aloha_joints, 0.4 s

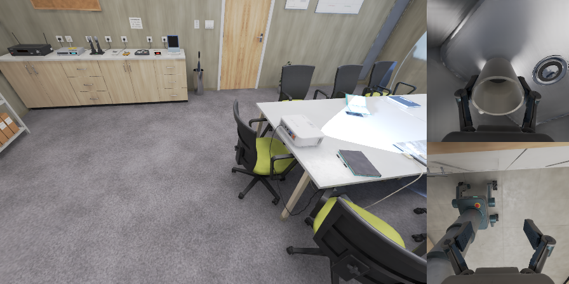R joints -24 2 -2 133 1 -108 3, 221 -228 127, 1 0 -100, 0 -100 0, 96. L joints 38 -13 17 51 -21 -87 45, 562 178 80, -1 0 -100, 76 -65 -1, 72. Torso joints 491. Base. Camera -969 3687 882, -76 15 -64, 16 99 3
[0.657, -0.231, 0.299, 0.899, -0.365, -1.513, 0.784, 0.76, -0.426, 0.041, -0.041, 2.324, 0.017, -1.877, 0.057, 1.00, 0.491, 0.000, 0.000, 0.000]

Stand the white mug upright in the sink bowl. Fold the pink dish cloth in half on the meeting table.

[0.670, -0.215, 0.304, 0.811, -0.358, -1.441, 0.801, 0.60, -0.422, 0.041, -0.041, 2.321, 0.017, -1.879, 0.057, 1.00, 0.491, 0.000, 0.000, 0.000]
